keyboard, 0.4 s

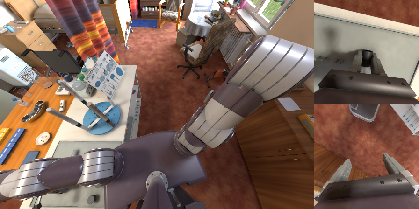R 332 529 300, 0 100 -1, -74 1 67, 94. L -645 896 -145, 0 96 -27, -100 0 1, 28. Base. Camera 923, 0 87 50, 100 0 0

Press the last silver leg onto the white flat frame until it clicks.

L> r34 x28
